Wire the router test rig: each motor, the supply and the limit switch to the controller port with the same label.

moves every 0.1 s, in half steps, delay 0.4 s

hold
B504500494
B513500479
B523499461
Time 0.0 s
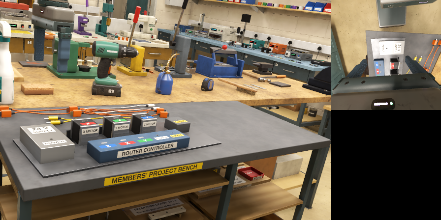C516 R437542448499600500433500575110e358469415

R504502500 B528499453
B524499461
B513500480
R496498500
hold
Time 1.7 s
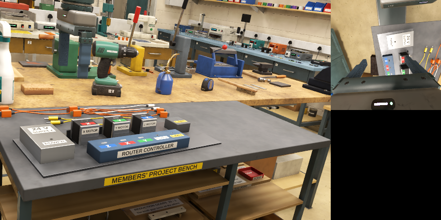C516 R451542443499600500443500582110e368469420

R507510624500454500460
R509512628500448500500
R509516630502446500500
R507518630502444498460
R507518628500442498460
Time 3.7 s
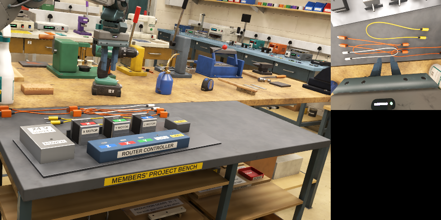C516 R457560549499600500417499444023e414500473

R496500492500494502500
R489502482498486506500
R479504467495474514500
R468508455493462520500
R462512445495452526500
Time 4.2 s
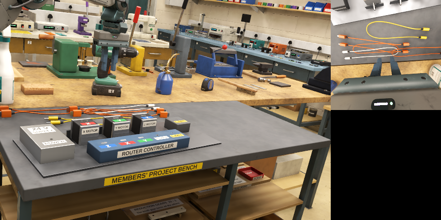C516 R457560548499600500419499442023e414500472

R457516438497444532500
R457520436497442536500
R457522438502442538500
R458526442506442540500
R458528440508444540500
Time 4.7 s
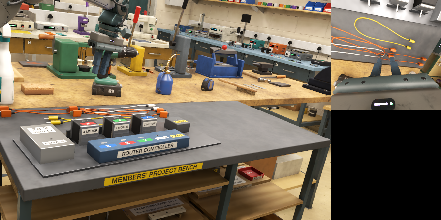C516 R448563536480598492448483416023e417496464

R460532442510446542500
R462538443514448541500
R466548447516454539500
R468554453515460535500
R477552465511470530500
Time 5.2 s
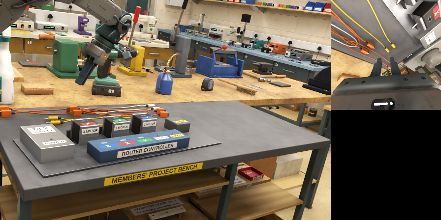C516 R437570519454586479506480402023e424498456

R485546477507480520500
R491534486504490510500
R496520494
R498510498
R500504500500500500500
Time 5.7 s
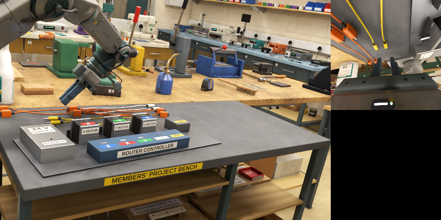C516 R429584508438573470542499409023e434505452

hold
hold
R498506500
R496516498
R492530496
R490538496500498500500
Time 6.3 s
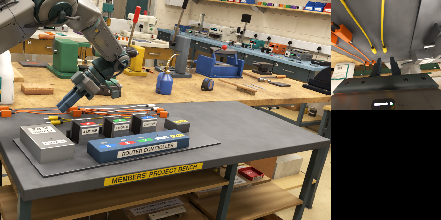C516 R429587507437572470543500410023e435506452

R490536498
R492530498
R496520498
R500510498
hold
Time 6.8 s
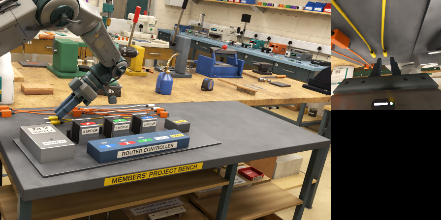C516 R427593507438572470544500410023e437509453

hold
R500500500500500500476
hold
hold
hold
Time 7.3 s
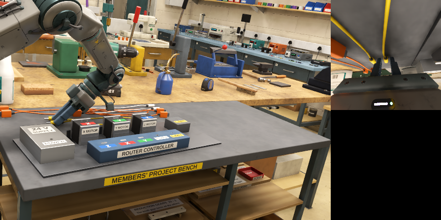C516 R426597506438572470544500410023e437510453

hold
hold
R504488500
R508474502500500498500
R524454505506498490500
R542438510509496482500
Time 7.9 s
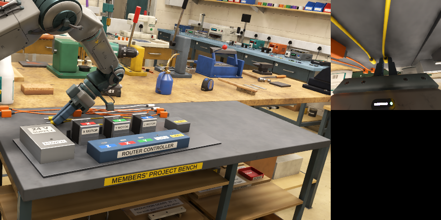C516 R426597506438572470544500410011e437510453

R567432515515496469500
R587436523522494459500
R605446526526492451500
R615458527528492447500
R621470531530492445500
